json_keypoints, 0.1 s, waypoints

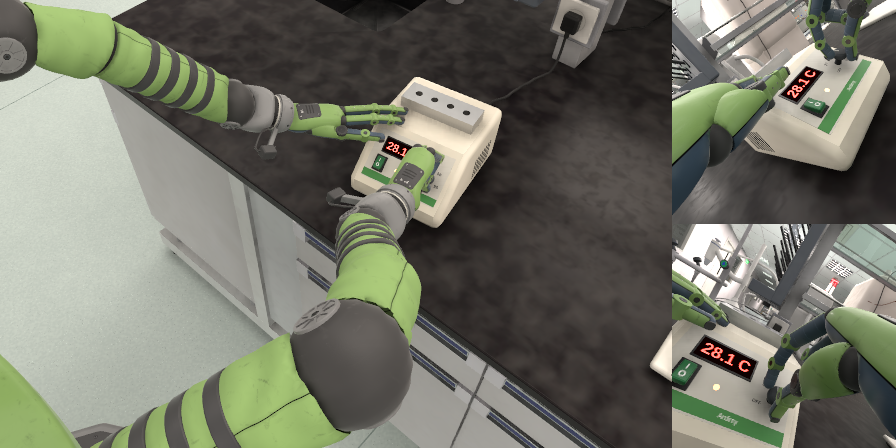R 845 -179 103, 65 10 -75, 75 7 66, 4, tips 9 25 147, 29 50 143, 5 37 78. L 832 -5 54, 40 -20 -90, -72 53 -44, 31, tips 63 -122 85, 27 -162 112, 4 -174 119. Camera 214 -542 885, 45 41 -79, 67 -74 0
{"right": {"points": [766.9, -191.4, 193.3, 836.5, -180.2, 95.5, 854.3, -178.5, 111.2], "thumb": [9.3, 24.6, 147.5], "index": [29.1, 50.1, 143.4], "middle": [5.0, 36.7, 77.8]}, "left": {"points": [784.6, 19.3, 161.9, 813.8, 8.8, 43.2, 850.6, -18.4, 65.6], "thumb": [62.7, -122.2, 84.7], "index": [27.0, -162.3, 112.0], "middle": [4.1, -174.0, 118.7]}}

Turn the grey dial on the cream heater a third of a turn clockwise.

{"right": {"points": [767.9, -191.1, 193.5, 838.8, -179.5, 96.9, 853.8, -178.3, 110.1], "thumb": [10.6, 32.9, 147.4], "index": [24.3, 43.8, 141.7], "middle": [6.1, 35.9, 78.3]}, "left": {"points": [785.6, 18.0, 153.6, 815.3, 7.1, 36.5, 841.6, -12.0, 50.3], "index": [27.0, -153.1, 121.4], "middle": [3.7, -167.8, 125.0]}}
